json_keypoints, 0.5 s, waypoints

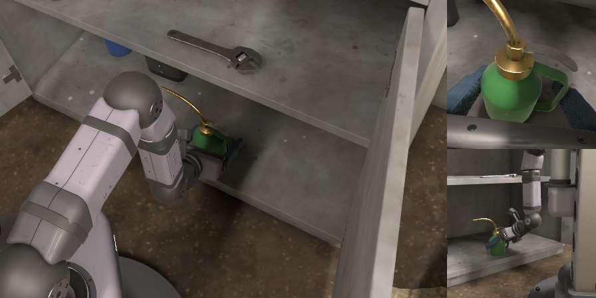R 400 420 112, 51 67 -54, 80 -61 0, 102. Camera 302 -320 1241, 8 53 -85, 96 -25 -7
{"arm": {"points": [339.2, 339.5, 177.7, 351.7, 456.5, 112.4, 448.6, 382.7, 112.2]}}

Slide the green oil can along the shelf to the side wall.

{"arm": {"points": [426.5, 294.8, 189.1, 504.1, 378.7, 124.6, 539.4, 278.5, 124.2]}}
